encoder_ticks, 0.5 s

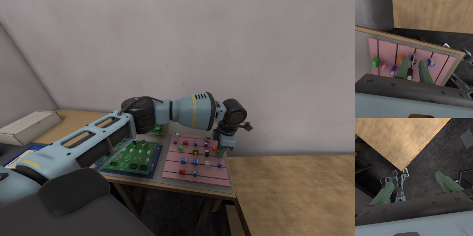R joints 132 80 -74 130 -69 110 -126, 341 -363 218, 0 0 -100, 0 -100 0, 110. L joints 114 15 -88 74 86 -89 -8, 583 66 42, 0 0 -100, -91 -41 0, 26. Torso joints 384. Base. Head 32 36. Camera 197 46 470, 69 43 -59, 53 -85 0
3548,2961,1203,3522,1263,3302,609,110,3344,2224,1044,2885,3023,1034,1959,26,384,0,0,2048,2412,2459

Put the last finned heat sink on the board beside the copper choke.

3545,2962,1200,3524,1260,3299,608,110,3325,2221,1027,2876,3013,1060,1955,26,386,0,0,2048,2411,2459
